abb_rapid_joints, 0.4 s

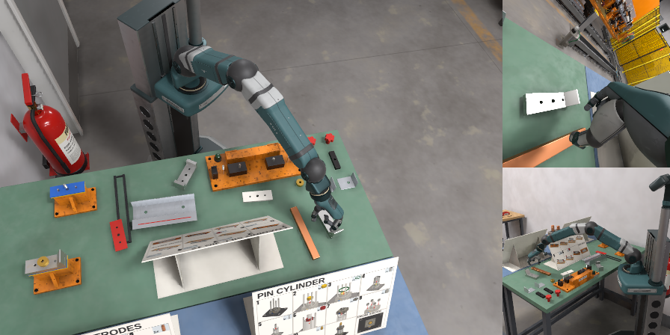R joints 13 54 61 28 -26, 785 -170 89, -1 -27 -96, 99 13 -5, 33, tips 15 15 124, 15 81 125, 6 44 73. Torso joints 612. Base. Camera 805 -751 1259, -25 45 -86, 81 59 7
MoveAbsJ [13.1,53.7,61.5,27.7,-25.8], vmax, fine, tool0;
g_MoveTo 32.6;
Set_thumb [15.5,14.5,124.3];
Set_index [15.2,80.6,125.4];
Set_middle [6.1,43.6,73.0];
Set_torso [611.6];
Set_base [0.0,0.0,0.0];

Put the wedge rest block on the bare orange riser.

MoveAbsJ [13.0,54.8,61.0,27.0,-25.9], vmax, fine, tool0;
g_MoveTo 38.5;
Set_thumb [15.4,10.1,124.0];
Set_index [15.2,83.9,125.5];
Set_middle [6.1,43.6,74.5];
Set_base [0.1,0.0,0.0];
